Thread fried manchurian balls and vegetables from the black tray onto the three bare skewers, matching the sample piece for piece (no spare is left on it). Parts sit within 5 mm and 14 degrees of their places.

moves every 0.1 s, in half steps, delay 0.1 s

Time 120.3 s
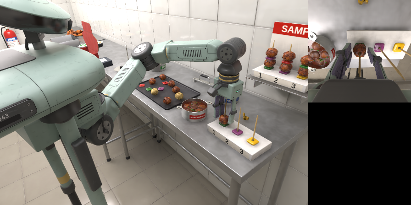C531 R556615407500600500551500414045e486571461

R499398502
R493382508
R481388519e479450480
R456420546e452466509
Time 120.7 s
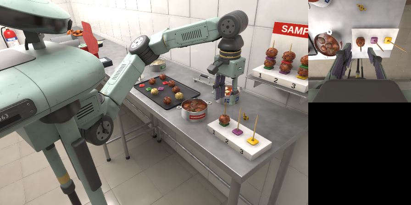C531 R555593408500600500551500414046e485563456

R434462574e427490540
R421506591
R415534595
R415548595
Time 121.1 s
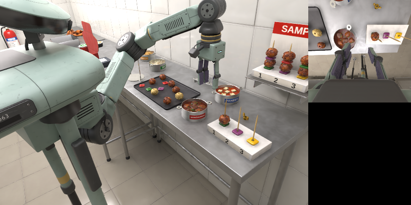C531 R541587423501600500551500414048e471560463

R415554597
R415554595e394550547
R414556595e377528531
R414558593e374524519
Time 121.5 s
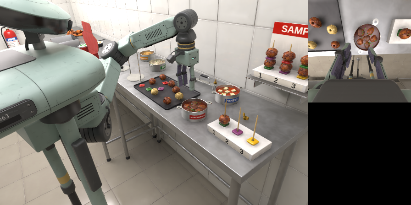C531 R524598443501600500551500414048e450571475

R420560588e380514504
R433562576e400522501
R447558560e425530501
R468550536
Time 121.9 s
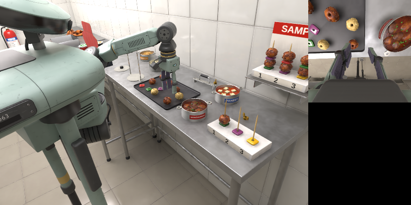C531 R508611460500600500551500414048e425575477

R486538514
R497522501
R500510500
hold
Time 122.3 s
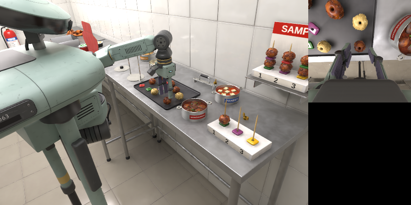C531 R505618463500600500551500414048e419580478

hold
R500512500
R498524499
R498532499
R500530500
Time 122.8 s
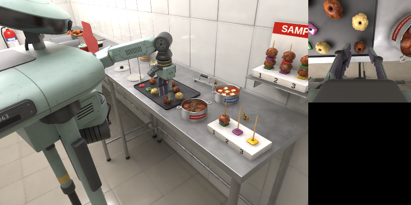C531 R505620463500600500551500414048e419582478

R500522500
R500514500
R500508500
R500504500500500500482
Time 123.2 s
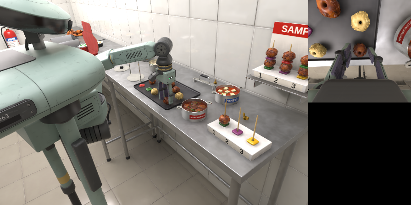C531 R505625463500600500551500414048e418584479

hold
hold
hold
hold
